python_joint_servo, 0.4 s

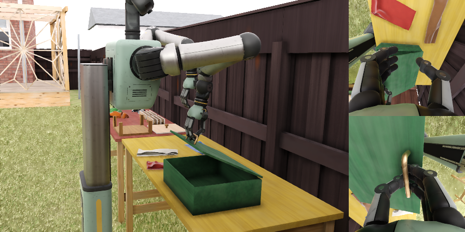R joints 103 19 -109 127 -67 13 17, 318 -52 278, -22 0 -98, -98 2 22, 0, tips 0 -5 143, 23 -2 143, 0 7 147, -23 -3 143. L joints 129 48 -121 129 -73 16 -13, 433 233 383, 5 0 -100, 100 0 5, 40, tips 0 30 145, 23 -28 147, 0 -28 147, -23 -28 147. Torso joints 913. Base. Camera -256 -1376 634, 34 92 -18, 94 -34 1
right.servo_j([1.803, 0.337, -1.906, 2.214, -1.174, 0.231, 0.299])
right.gripper.move(0.000)
right.move_thumb(0.000, -0.005, 0.143)
right.move_index(0.023, -0.002, 0.143)
right.move_middle(0.000, 0.007, 0.147)
right.move_ring(-0.023, -0.003, 0.143)
left.servo_j([2.257, 0.836, -2.112, 2.255, -1.279, 0.287, -0.222])
left.gripper.move(0.040)
left.move_thumb(0.000, 0.030, 0.145)
left.move_index(0.023, -0.028, 0.147)
left.move_middle(0.000, -0.028, 0.147)
left.move_ring(-0.023, -0.028, 0.147)
torso.move(0.913)
base.move(0.000, 0.000, 0.000)

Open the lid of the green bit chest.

right.servo_j([1.824, 0.338, -1.906, 2.215, -1.169, 0.252, 0.300])
right.move_thumb(0.000, 0.012, 0.133)
right.move_index(0.023, -0.005, 0.142)
right.move_middle(0.000, -0.006, 0.141)
right.move_ring(-0.023, -0.006, 0.142)
left.servo_j([2.260, 0.838, -2.110, 2.257, -1.281, 0.291, -0.221])
torso.move(0.912)
